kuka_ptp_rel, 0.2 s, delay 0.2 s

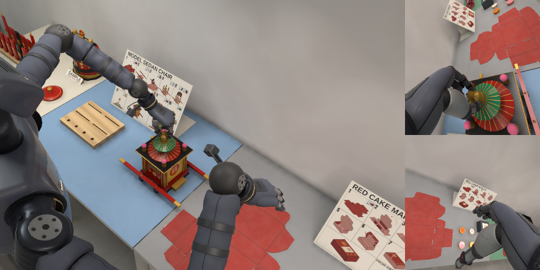R joints 73 59 -45 111 65 -94 40, 541 -301 550, 0 0 -100, 100 0 0, 96, tips 15 -12 123, 21 106 124, 4 106 125, -13 107 122, -28 104 102. L joints 95 58 -128 97 100 -20 -16, 534 269 257, 0 0 -100, -71 71 0, 11, tips 16 -29 125, 15 -66 125, 7 -45 63, -10 -43 56, -22 -42 51. Torso joints 923. Camera 160 -680 1353, 34 59 -73, 89 -45 6

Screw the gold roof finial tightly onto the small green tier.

R: PTP_REL {A1 0.60, A2 -0.27, A3 0.10, A4 -0.41, A5 0.24, A6 -0.52, A7 -0.23}
L: PTP_REL {A1 -8.26, A2 -1.29, A3 13.21, A4 -6.68, A5 7.96, A6 -14.22, A7 -22.18}
L: GRIP(0.0)
SET_torso({t1 -4.4})
